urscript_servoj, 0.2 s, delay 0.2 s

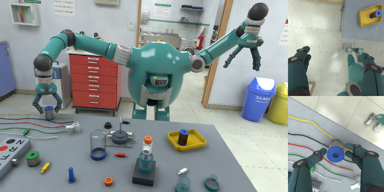R joints 113 115 -104 98 104 -72 -115, 400 -561 49, 1 -1 -100, -48 88 -1, 47, tips 0 -33 145, 12 32 147, -12 32 147. L joints 34 134 16 100 -44 101 -62, 376 357 337, 0 0 -100, 0 -100 0, 126, tips 0 75 145, 12 -74 147, -12 -74 147. Torso joints 384. Base. Camera 1200 -143 500, -92 5 -39, 2 100 8
servoj([1.9768, 2.0129, -1.8176, 1.7165, 1.8070, -1.2592, -2.0138]) # right
rq_move(159) # right
set_thumb([0.000, -0.033, 0.145]) # right
set_index([0.012, 0.032, 0.147]) # right
set_middle([-0.012, 0.032, 0.147]) # right
servoj([0.5978, 2.3349, 0.2744, 1.7383, -0.7638, 1.7673, -1.0872]) # left
rq_move(0) # left
set_thumb([0.000, 0.075, 0.145]) # left
set_index([0.012, -0.074, 0.147]) # left
set_middle([-0.012, -0.074, 0.147]) # left
set_torso([0.384])
set_base([0.000, 0.000, 0.0000])

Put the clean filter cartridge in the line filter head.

rq_move(220) # right
set_thumb([0.000, -0.007, 0.139]) # right
set_index([0.012, 0.011, 0.143]) # right
set_middle([-0.012, 0.011, 0.143]) # right
set_base([0.000, 0.000, 0.0001])
